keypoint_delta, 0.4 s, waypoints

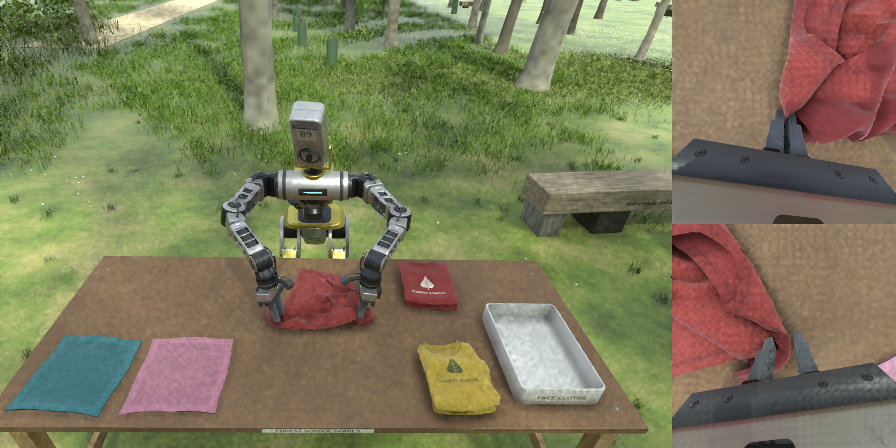R -167 999 985, 22 97 -14, -27 -8 -96, 26. L 104 1001 1000, -17 98 -11, -2 11 99, 4. Base. Camera 1803, 1 54 84, 100 -2 0

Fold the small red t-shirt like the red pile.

R506457509507498494489504511 L500500500500500505500499496 B500500500
